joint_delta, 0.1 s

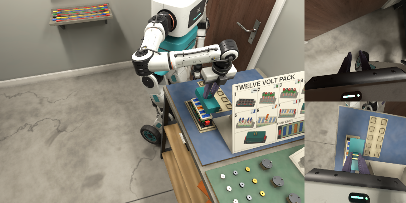R joints 99 72 -84 103 104 -105 -104, 395 -369 1006, -10 10 -99, 68 74 1, 21. L joints -1 37 -75 57 -159 22 -87, 109 331 369, 0 0 -100, 57 -82 0, 30. Torso joints 348. Base. Camera 524 -1048 1672, -36 57 -74, 84 54 0

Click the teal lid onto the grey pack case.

R486530498504486504469479 L501500499499502499499500 B500500500
